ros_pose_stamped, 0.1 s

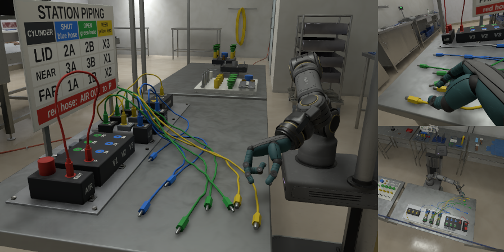R 276 604 49, 3 81 -58, 100 -7 -5, 11, tips 13 23 104, 13 56 105, 5 37 62. Base. Camera 295 1216 357, 19 -93 -31, -98 -20 0
pose: {position: {x: 0.2755, y: 0.6035, z: 0.0491}, orientation: {x: -0.659, y: -0.597, z: -0.320, w: 0.328}}
gripper: {position: 0.0115}
thumb: {thumb_x: 0.0131, thumb_y: 0.0227, thumb_z: 0.1039}
index: {index_x: 0.0129, index_y: 0.0565, index_z: 0.1051}
middle: {middle_x: 0.0053, middle_y: 0.0371, middle_z: 0.0618}
base: {forward: 0.0000, left: 0.0000, turn_left: 0.000}

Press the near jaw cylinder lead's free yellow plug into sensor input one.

pose: {position: {x: 0.2759, y: 0.6173, z: 0.0430}, orientation: {x: -0.659, y: -0.597, z: -0.320, w: 0.328}}
thumb: {thumb_x: 0.0129, thumb_y: 0.0228, thumb_z: 0.1039}
index: {index_x: 0.0129, index_y: 0.0567, index_z: 0.1051}
middle: {middle_x: 0.0053, middle_y: 0.0371, middle_z: 0.0620}
